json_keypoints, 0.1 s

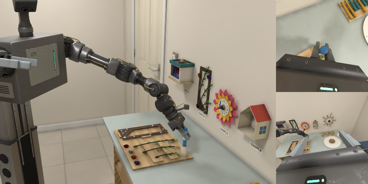R 420 -404 605, 84 51 -19, 54 -83 15, 110. L 806 200 126, 62 -4 -78, -6 -100 0, 17. Base. Camera 951 -980 770, -31 89 -33, 94 33 0
{"right": {"points": [319.7, -466.2, 627.3, 384.9, -350.7, 595.0, 455.4, -458.2, 614.6]}, "left": {"points": [731.2, 204.7, 219.6, 805.0, 181.7, 126.0, 807.3, 218.7, 126.1]}, "base": [0.0, 0.0, 0.000]}

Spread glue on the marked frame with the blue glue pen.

{"right": {"points": [319.9, -466.0, 627.3, 385.1, -350.6, 595.0, 455.5, -458.1, 614.6]}, "left": {"points": [731.4, 204.6, 213.5, 805.3, 184.5, 119.8, 807.3, 215.6, 119.9]}}
